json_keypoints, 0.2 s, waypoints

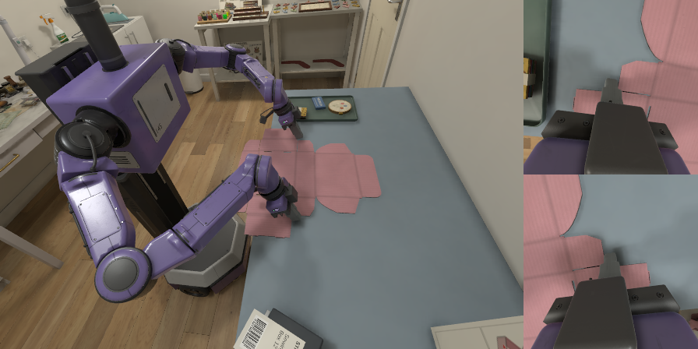R 531 -199 17, 43 0 -90, 0 -100 0, 0. L 532 178 17, 43 -1 -90, -1 -100 1, 0. Base. Camera 545 -588 623, -16 66 -73, 99 13 -10
{"right": {"points": [479.9, -198.2, 125.3, 531.3, -188.6, 16.9, 531.3, -208.6, 16.9]}, "left": {"points": [481.1, 179.5, 125.5, 532.1, 168.4, 17.0, 532.3, 188.4, 16.8]}, "base": [0.0, 0.0, 0.000]}

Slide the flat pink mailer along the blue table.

{"right": {"points": [470.5, -181.8, 149.5, 519.3, -151.8, 39.9, 519.2, -211.8, 39.9]}, "left": {"points": [499.7, 196.5, 147.3, 546.4, 171.4, 39.2, 546.7, 191.3, 36.5]}, "base": [-0.1, 0.0, 0.000]}
